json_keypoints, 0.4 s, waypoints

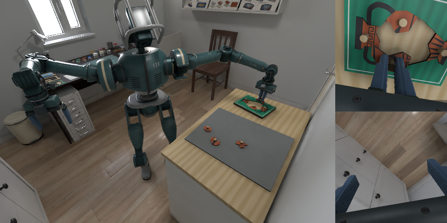R 347 -433 287, 0 0 -100, 0 100 0, 110. L 208 754 72, 0 -1 -100, -94 -34 0, 11. Base. Camera 978 -73 732, -77 16 -61, 25 97 -5
{"right": {"points": [346.8, -433.4, 406.6, 346.8, -498.3, 286.6, 346.8, -368.3, 286.6]}, "left": {"points": [208.2, 754.8, 191.8, 193.2, 748.4, 71.9, 222.7, 759.0, 71.8]}, "base": [0.0, 0.0, 0.000]}

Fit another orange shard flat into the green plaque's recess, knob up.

{"right": {"points": [346.9, -433.4, 406.6, 346.9, -498.3, 286.6, 346.9, -368.3, 286.6]}, "left": {"points": [197.0, 763.3, 171.9, 186.9, 760.7, 51.9, 206.7, 764.9, 51.9]}, "base": [0.1, 0.0, 0.000]}
